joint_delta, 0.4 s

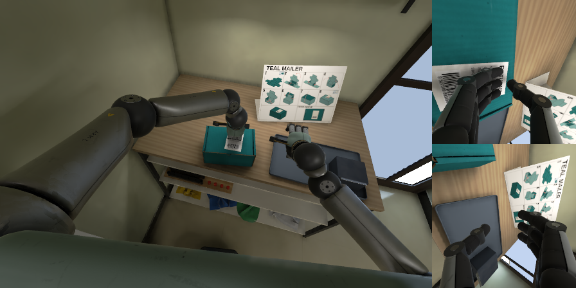R joints 5 37 -31 122 14 -72 40, 579 -245 1053, 75 -12 -65, 64 -11 76, 50, tips 0 -35 145, 23 33 146, 0 33 147, -23 33 146. L joints 72 4 -96 61 -53 -33 -48, 683 -32 956, 47 -5 -88, 88 -8 48, 9, tips 0 15 145, 23 -11 146, 0 -12 146, -23 -12 146. Torso joints 904. Base. Head 6 54. Camera 127 6 1621, 58 6 -82, 10 -99 0

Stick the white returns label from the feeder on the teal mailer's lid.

R500495505496495501499501t500500500i500500500m500500500 L494494495484512507489503i500496500m500497501r500498500 B500500500 E499500
